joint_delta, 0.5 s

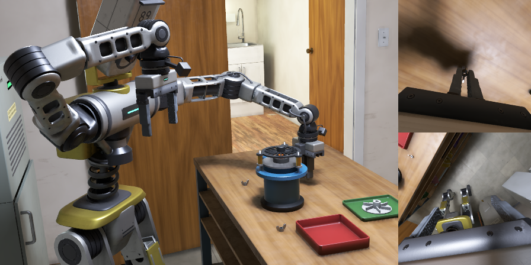R joints 144 48 -104 119 -47 97 -111, 296 -170 1224, 0 0 -100, 0 -100 0, 110. L joints 88 63 -108 69 -83 71 60, 475 473 899, -1 0 -100, 82 -57 -1, 12. Torso joints 461. Base. Camera 894 -1154 1497, -44 86 -25, 90 44 -6

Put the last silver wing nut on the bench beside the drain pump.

L484492501480503486488488 B500500500
